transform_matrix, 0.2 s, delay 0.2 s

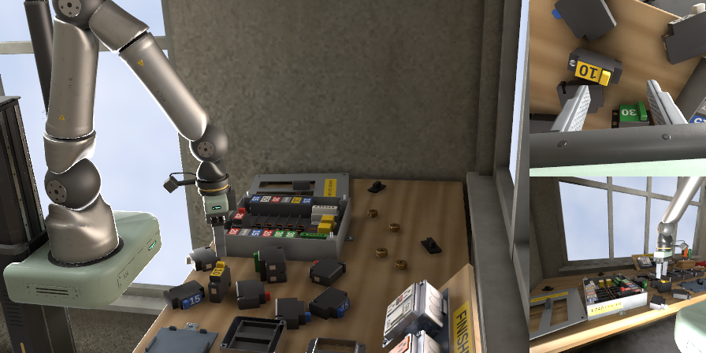R 344 33 106, 0 0 -100, -40 92 0, 64. Camera 779 -1079 703, -26 90 -36, 97 25 -7
matrix: -0.918 -0.396 0.000 0.344 -0.396 0.918 0.002 0.033 -0.001 0.002 -1.000 0.106; gripper: 0.064

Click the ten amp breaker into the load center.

matrix: -1.000 0.001 -0.004 0.348 0.001 1.000 -0.001 0.001 0.004 -0.001 -1.000 0.094
